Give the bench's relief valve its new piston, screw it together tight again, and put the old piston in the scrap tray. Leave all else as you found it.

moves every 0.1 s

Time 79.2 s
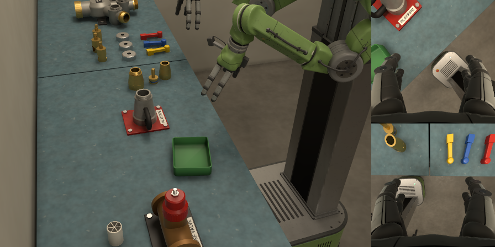C537 R501676649485599493470502596126t518426647i518574647m482574647r482426647e571648620 L527681538475595521550495586126t518574647i518426647m482426647r482574647e614652523

R501499500 L501500500
B500503500
B502512500
B504524500
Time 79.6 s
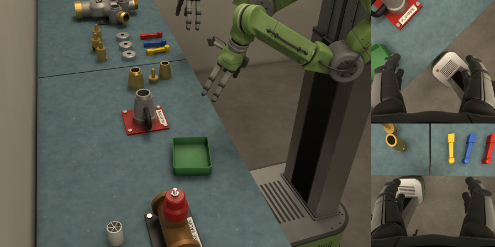C537 R501676648485599493470503595126t518426647i518574647m482574647r482426647e571648619 L528681538475595520550495586126t518574647i518426647m482426647r482574647e614652522

B506537500
B507547500
B508556500
R501499497 B509562500
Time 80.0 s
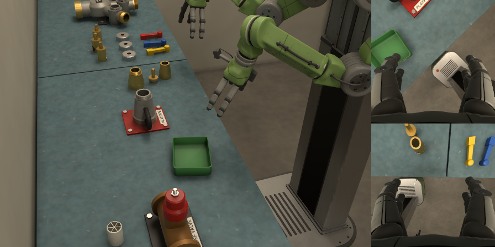C537 R505676626485599493470502595126t518426647i518574647m482574647r482426647e575648601 L532681515475595521550494586126t518574647i518426647m482426647r482574647e617652504

B509565500
B509565500
L500499501 B509564500
B509560500
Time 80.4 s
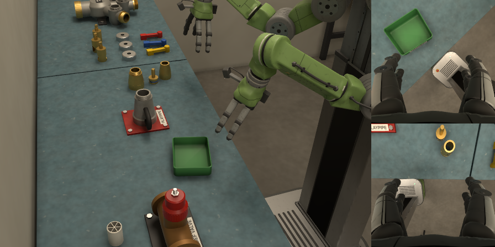C537 R510676600485599493470502596126t518426647i518574647m482574647r482426647e579648574 L536681489475595521550495586126t518574647i518426647m482426647r482574647e622652477

B508553500
B507544501
B505534501
B503521500
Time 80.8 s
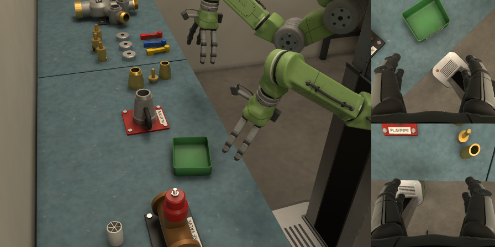C537 R513676581485599494470502595126t518426647i518574647m482574647r482426647e583648555 L540681471475594521550494586126t518574647i518426647m482426647r482574647e625652458

B501509499
hold
hold
hold
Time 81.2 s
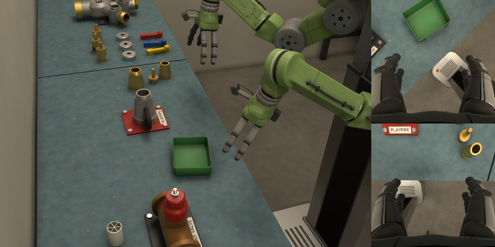C537 R513676582485599493470502596126t518426647i518574647m482574647r482426647e583648553 L539681472475595520550495586126t518574647i518426647m482426647r482574647e626652456

hold
hold
R495496493503491501500t500503500i500498500m500498500r500502500 L497496495500498499500t500497500i500503500m500503500r500497500
R488495489505480501500t500508500i500492500m500492500r500508500 L492492493500496499500t500492500i500509500m500509500r500491500
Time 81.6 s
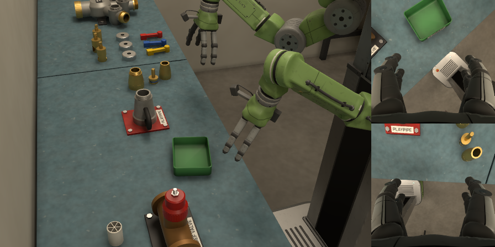C537 R512675580485599494463499593126t518428647i518572647m482572647r482428647e583648553 L539680470475595520549494587126t518572647i518428647m482428647r482572647e625652456

R480493483507469502500t500512500i500488500m500488500r500512500 L487487492500494498500t500488500i500512500m500512500r500488500
R475492478509461503500t500510500i500489500m500489500r500511500 L484485490499493497500t500490500i500511500m500511500r500489500
R470491472511455504500t500508500i500489500m500489500r500511500 L480483486499491497500t500492500i500511500m500511500r500489500
R469491467511453505500t500505500i500489500m500489500r500511500 L478482483499489496500t500494500i500511500m500511500r500489500
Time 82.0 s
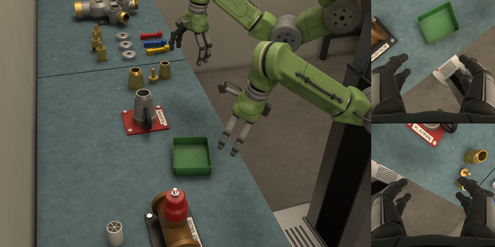C537 R501672571483599499419487557100t518441647i518557647m482557647r482443647e578646553 L531674465477596517538493592100t518559647i518443647m482443647r482557647e616649456

R469491462511453505500t500505500i500489500m500489500r500511500 L476481481499488496500t500495500i500511500m500511500r500489500
R469491459512452506500t500506500i500490500m500490500r500510500 L475481479499488496500t500494500i500511500m500511500r500489500
R471492456512453506500t500507500i500496500m500496500r500504500 L475483478499487496500t500493500i500504500m500504500r500496500
R473492454511454507500t500508500i500497500m500497500r500503500 L476484477499487496500t500492500i500504500m500504500r500496500
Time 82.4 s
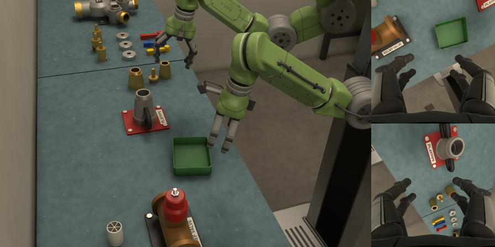C537 R488669553476597502403476491082t518449647i518547647m482547647r482453647e572645551 L521667457481597512521492597081t518551647i518453647m482453647r482547647e603642455

R476493452510456507500t500499500i500496500m500496500r500504500 L476485476499487496500t500491500i500504500m500504500r500496500
R479494451510458507500t500508500i500481498m500481498r500519498 L477486475499487496500t500499500i500507500m500507500r500493500
R482495450510460507500t500502500i500499500m500499500r500501500e494502493 L477488474499486496500t500491499i500521497m500521497r500479497e472480492
R484495449510462508500t500508499i500495499m500495499r500505499 L477489473499485496500t500499500i500500499m500500499r500500499
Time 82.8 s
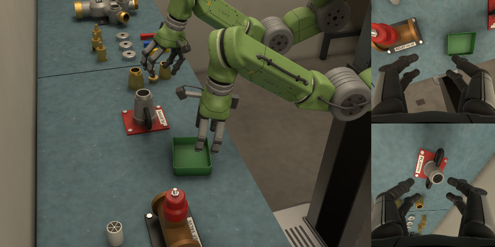C537 R479667533466594499428474436068t518454647i518539647m482539647r482461647e567644547 L511662446486599508501492600060t518542647i518467646m482467646r482533646e590634452

R486496448509463508500t500500499i500509500m500509500r500491500 L478491472499485497500t500498500i500499500m500499500r500501500
R489497447509464508500 L480493470499485497500i500490501m500490501r500510501
R493497447508466509500t500498500 L481494469498485496500
R496497447508467509500 L482495468498485496500
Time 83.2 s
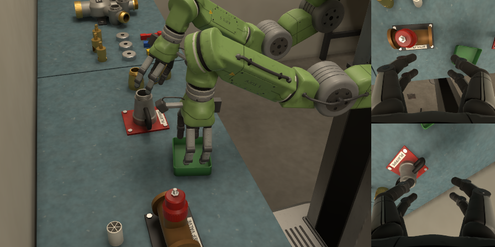C537 R474666511458590492472479407074t518455646i518545646m482545646r482455646e564645541 L502660433491600504479494598069t518543647i518458647m482458647r482542647e579627447

R499498446507468509500 L484496467499485496500
R501498446507469509500 L486498467499484497500
R504498446507469510500 L489499468498484497500
R506499448507471510500 L492500471498486497500
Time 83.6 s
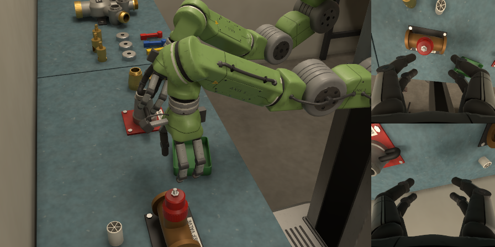C537 R474665488452586482517489402075t518455646i518545646m482545646r482455646e564645535 L497659420496600501458497591070t518543647i518457647m482457647r482543647e570623441

R507499454506474509500 L495501475499488497500
R507499461504478508500 L496501480499490498500
R506499470503483506500 L498501485499492499500
R505499479502489504500 L499500490499494499500
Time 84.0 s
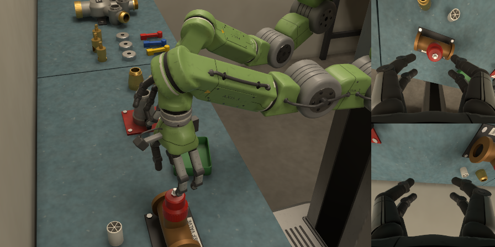C537 R476665473450583474545499411075t518455646i518545646m482545646r482455646e564646531 L495660412500600501446499584070t518543647i518457647m482457647r482543647e565621437

R504499490501494502500 L500499495
hold
hold
hold
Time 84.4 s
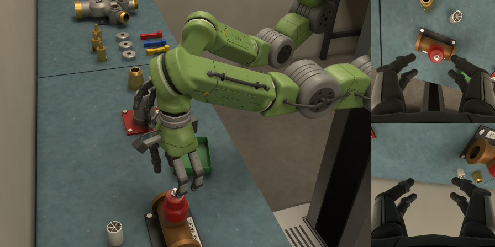C537 R477665471450582473548500412075t518455646i518545646m482545646r482455646e564646531 L495660411500600500445500583070t518543647i518457647m482457647r482543647e564620436

hold
hold
R501499502 L502499502
hold
R501499502
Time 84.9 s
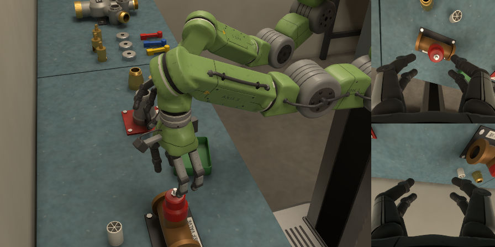C537 R477665471450582473548500412075t518455646i518545646m482545646r482455646e564646531 L495660411500600500445500584070t518543647i518457647m482457647r482543647e565620436

hold
hold
L501503501500503500500t500498500i500502500m500502500r500498500
L501508502500507500500t500495500i500505500m500505500r500495500
L500514503500511500500e501504502
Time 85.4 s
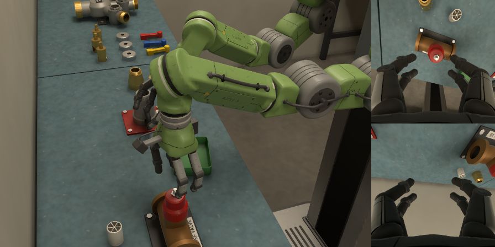C537 R477665471450582473548500412075t518455646i518545646m482545646r482455646e564646531 L495661411500600500449500586066t518541647i518459647m482459647r482541647e565621436

L500517504500514500500t500499500i500502500m500502500r500498500e501506502
L500520504500516501500t500492499i500512499m500512499r500488499e501509502
L501523505500517501500t500498500i500502500m500502500r500498500e502511502
L501524504500516500500t500493499i500509499m500509499r500491499e503511502
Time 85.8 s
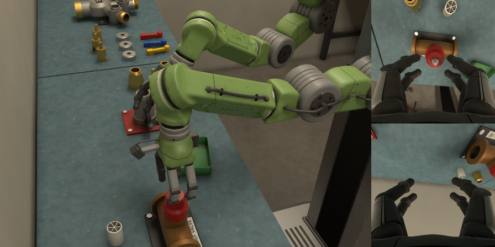C537 R477665471450582473548500412075t518455646i518545646m482545646r482455646e564646531 L494670413500600500469500595051t518534646i518467646m482467646r482533646e566624437

L501528504500514500500t500502500i500496500m500496500r500504500
L500530503500509500500
L501530502t500498501i500502501m500502501r500498501
L501524500500501501500
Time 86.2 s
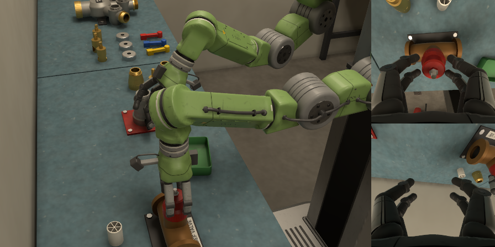C537 R477665471450582473548500412075t518455646i518545646m482545646r482455646e564646531 L494682413500600500482500598054t518535647i518465646m482465646r482535646e567630438

L502519500t500495500
L501509500t500494500i500505500m500505500r500495500
Lt500499500i500506500m500506500r500499500
Lt500499499i500502499m500502499r500498499
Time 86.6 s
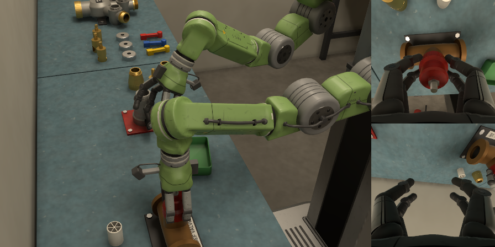C537 R477665471450582473548500412075t518455646i518545646m482545646r482455646e564646531 L494687413500600500482500598044t518531647i518471647m482471647r482531647e567633438

Lt500488496i500516495m500516495r500483495
Lt500477493i500529489m500529489r500468489
Lt500470489i500538483m500538483r500459482
Lr500461483
Lt499473489
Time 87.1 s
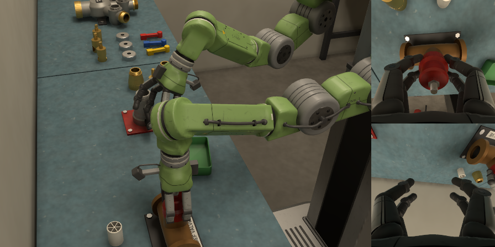C537 R477665471450582473548500412075t518455646i518545646m482545646r482455646e564646531 L494687414500600500482500598039t519528646i518473646m482473646r482528646e567633438

hold
hold
L501498500500477500500
L501498500500455500500
L502497500500443500500
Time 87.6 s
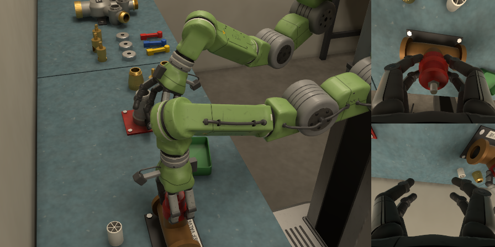C537 R477665471450582473548500412075t518455646i518545646m482545646r482455646e564646531 L494687414500600500455500589039t519528646i518473646m482473646r482528646e567634438

L502497501500442500500
L502497501500442500500
L502497501500442500500
L502497501499442500500
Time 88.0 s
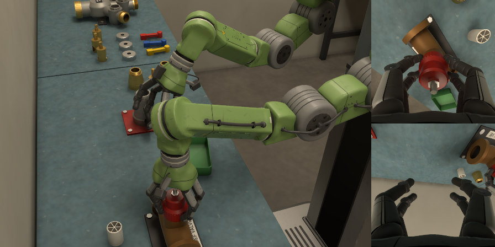C537 R476665471450582473548500412075t518455646i518545646m482545646r482455646e564646531 L494687414500600500407500538039t519528646i518473646m482473646r482528646e567638438

L502497501499442500500
L501497501500442500500
L501497501500443500500
L501496501500443500500
